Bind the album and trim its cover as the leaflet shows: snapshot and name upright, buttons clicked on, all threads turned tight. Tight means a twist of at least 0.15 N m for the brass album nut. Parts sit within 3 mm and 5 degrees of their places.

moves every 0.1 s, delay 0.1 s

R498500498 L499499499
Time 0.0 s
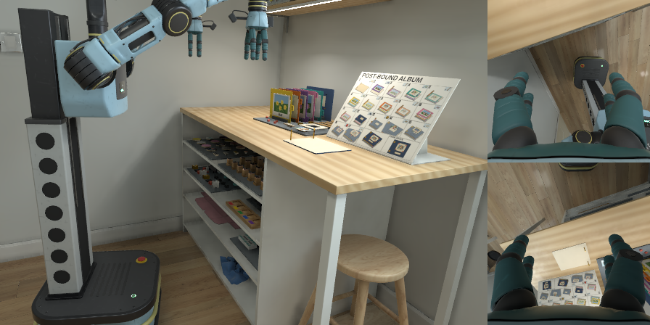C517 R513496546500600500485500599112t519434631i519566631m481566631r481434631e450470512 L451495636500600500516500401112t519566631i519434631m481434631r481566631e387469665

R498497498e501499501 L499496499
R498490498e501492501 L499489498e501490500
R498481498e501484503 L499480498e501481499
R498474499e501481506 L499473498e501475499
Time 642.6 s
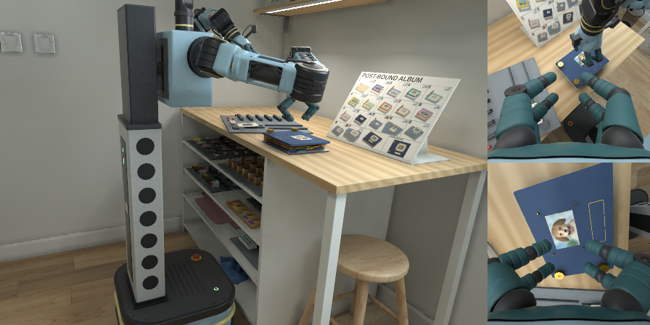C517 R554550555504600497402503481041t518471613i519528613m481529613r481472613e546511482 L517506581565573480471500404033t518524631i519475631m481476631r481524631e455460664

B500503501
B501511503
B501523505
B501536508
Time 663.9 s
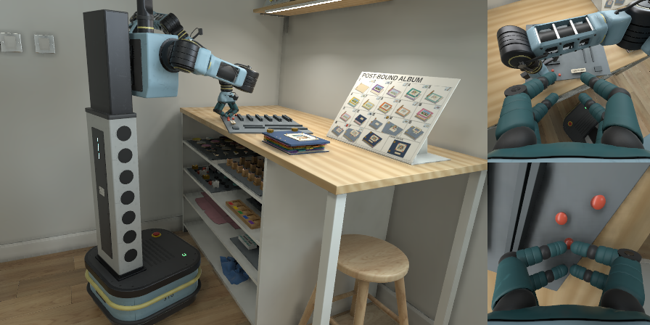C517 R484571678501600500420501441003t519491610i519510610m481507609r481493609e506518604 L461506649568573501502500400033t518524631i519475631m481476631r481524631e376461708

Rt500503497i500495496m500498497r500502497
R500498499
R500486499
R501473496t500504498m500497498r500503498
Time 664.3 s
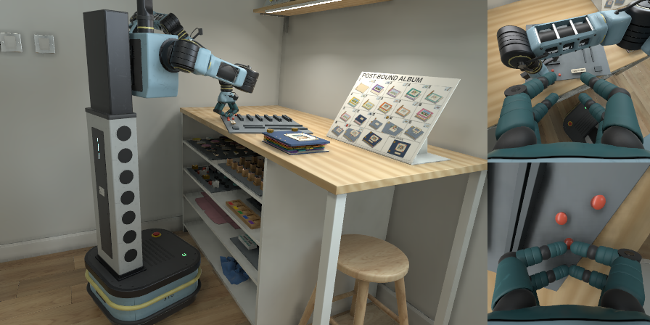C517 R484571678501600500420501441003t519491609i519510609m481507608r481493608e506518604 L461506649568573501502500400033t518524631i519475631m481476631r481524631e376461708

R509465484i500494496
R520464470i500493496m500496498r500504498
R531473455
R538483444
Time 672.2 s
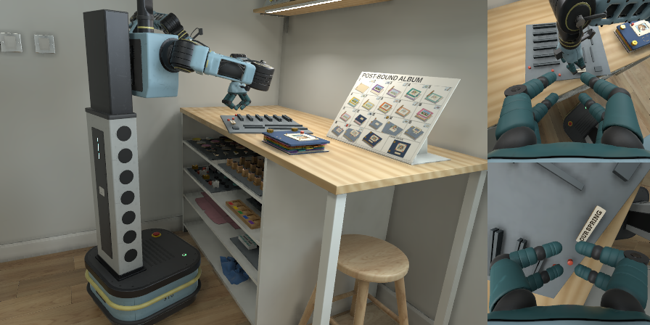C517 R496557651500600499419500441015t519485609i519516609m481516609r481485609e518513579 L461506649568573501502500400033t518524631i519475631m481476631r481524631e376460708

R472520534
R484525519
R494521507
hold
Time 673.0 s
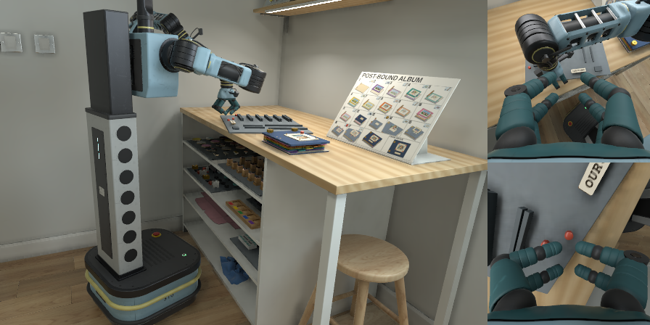C517 R485565664501600500420500441015t519485609i519516609m481516609r481485609e512517593 L461506649568573501502500400033t518524631i519475631m481476631r481524631e376460708

R501505498500500501500
R502511498
R502515498
R501515498
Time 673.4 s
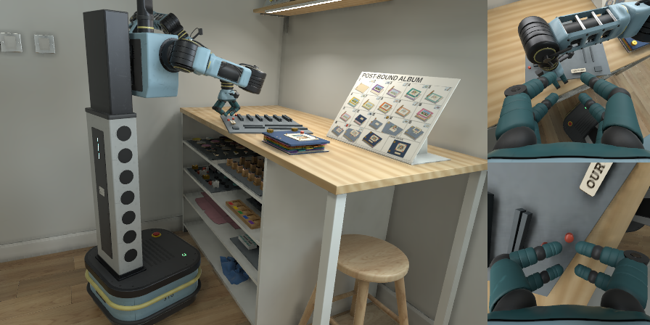C517 R485567664500600500419500441015t519485609i519516609m481516609r481485609e512518593 L461506649568573501502500400033t518524631i519475631m481476631r481524631e376460708

R500510499
hold
R499502499
hold
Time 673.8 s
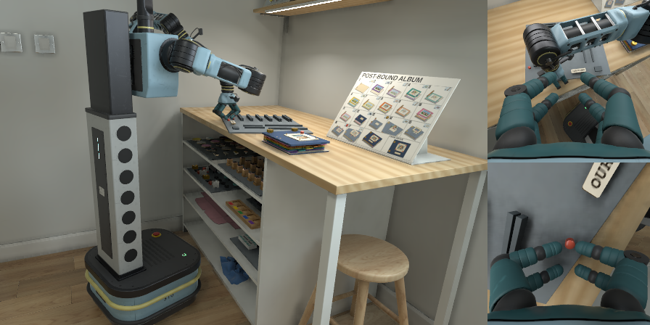C517 R486571664500600500420499441015t519485609i519516609m481516609r481485609e512519592 L461506649568573501502500400033t518524631i519475631m481476631r481524631e376460708

hold
hold
Rt500505500i500495499m500495500r500505500
hold
Rt500505500i500495500m500495500r500505500
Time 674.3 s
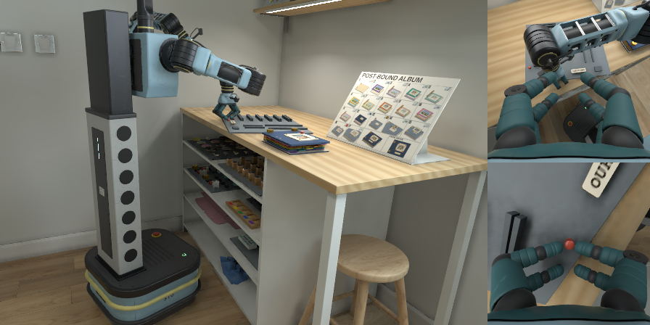C517 R486571664500600500420500441010t519487609i519514609m481514609r481487609e512519592 L461506649568573501502500400033t518524631i519475631m481476631r481524631e376460708

Rt500505500i500495500m500495500r500505500
Rt500503500i500500501m500495500r500505500
Rt500499500i500501500m500495500r500505500
Rt500501499i500499499m500499500r500501500
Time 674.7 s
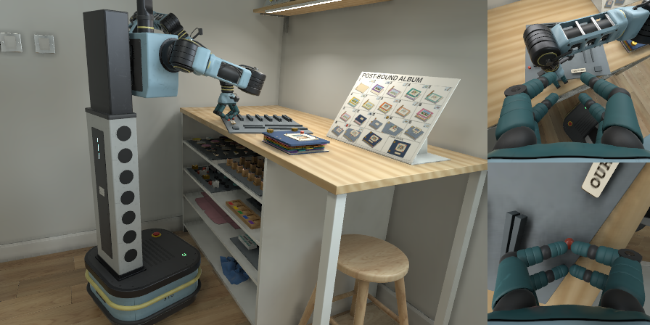C517 R486571664500600500420500441003t519491609i519511609m481508609r481492609e512519592 L461506649568573501502500400033t518524631i519475631m481476631r481524631e376460708

Rt500502499i500496498m500499498r500501498
R500497499t500503498i500495497m500498497r500503497
R500486499r500503497
R501474497t500503498
R509465486i500494497m500497498r500503498
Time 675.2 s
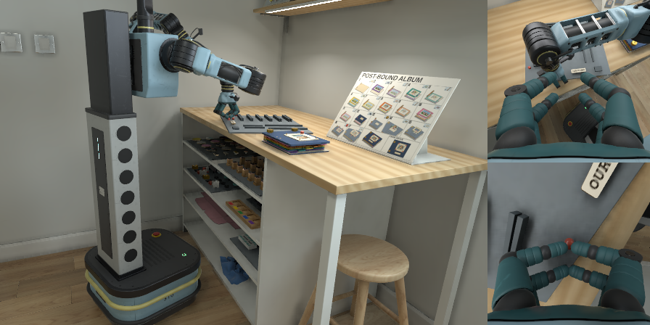C517 R486569664500600500419500441003t519491609i519510609m481507608r481494608e512519592 L461506649568573501502500400033t518524631i519475631m481476631r481524631e376460708

R519464472t500504498i500494496
R531473457t500504497i500493495m500496497r500504497
R538484447
R542492441
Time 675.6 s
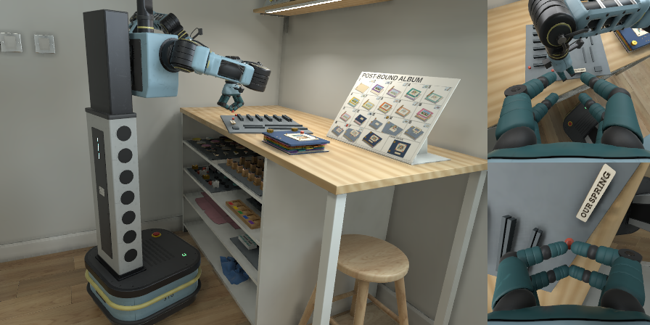C517 R494558653500600501419500441003t519491609i519510609m481506607r481494607e517514580 L461506649568573501502500400033t518524631i519475631m481476631r481524631e376461708

R543496438
R544497438
R544497438
R544497438
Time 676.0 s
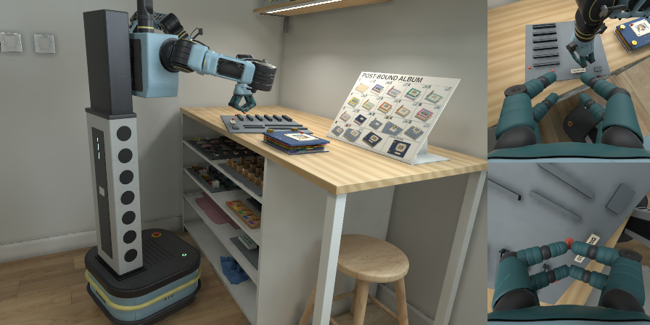C517 R508557633500600501419500441003t519491609i519510609m481506607r481494607e519511558 L461506648568573501502500400033t518524631i519475631m481476631r481524631e376461708

R543497437
R543497437
R543497438
R543497439
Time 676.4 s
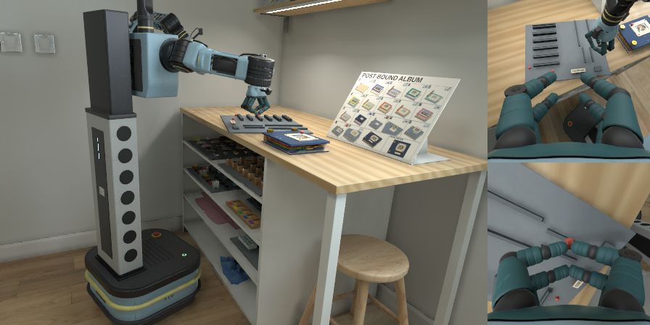C517 R520557616499600501420500441003t519491609i519510609m481506607r481494607e516507542 L461506648568573501502500400033t518524631i519475631m481476631r481524631e376461708

R543497439
R543497439
R543496438
R543496439
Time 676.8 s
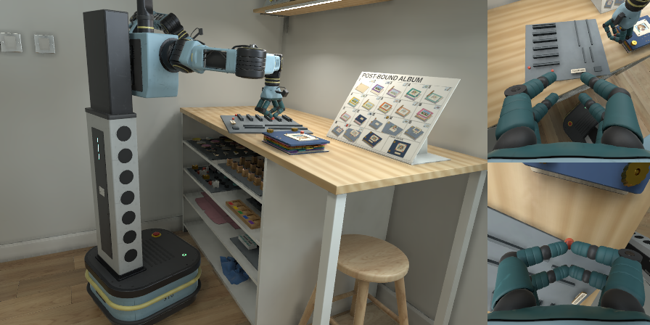C517 R536556594499600501420499441003t519491609i519510609m481506607r481494607e506499523 L461506648568573501502500400033t518524631i519475631m481476631r481524631e376461708

R543496439
R542497439
R542497439
R542496439
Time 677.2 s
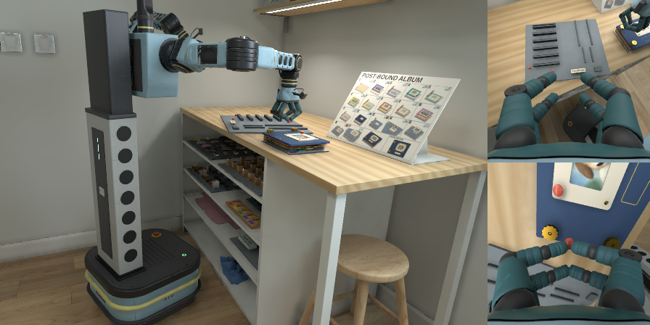C517 R550555574499600501420499441003t519491609i519510609m481506607r481494607e500495516 L461506648568573501502500400033t518524631i519475631m481476631r481524631e376461708

R543496439e495499494
R542498440499500500500
R538502444
R527511459
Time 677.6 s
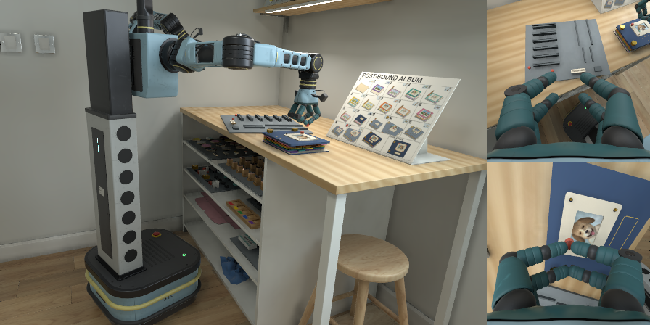C517 R563555555498600501420499441003t519491609i519510609m481506607r481494607e499494515 L461506648568573501502500400033t518524631i519475631m481476631r481524631e376461708

R516518475
R507516489
R502510497
hold
